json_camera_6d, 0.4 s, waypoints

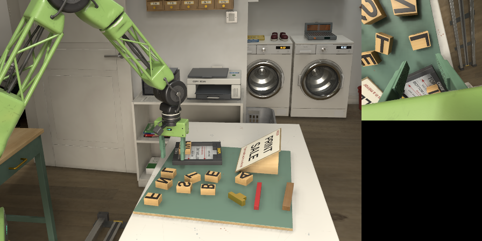R -27 129 1412, 4 94 33, -95 -7 30, 62. Base. Camera 651, -3 -94 -33
{"arm": {"position": [-0.027, 0.129, 1.412], "rotation": [-0.308, 0.326, -0.894, -0.951, -0.068, 0.303], "gripper": 0.062}, "base": [0.000, 0.000, 0.000]}

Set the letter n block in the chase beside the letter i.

{"arm": {"position": [-0.053, 0.171, 1.328], "rotation": [-0.455, 0.305, -0.837, -0.890, -0.124, 0.439], "gripper": 0.062}, "base": [0.000, 0.000, 0.000]}
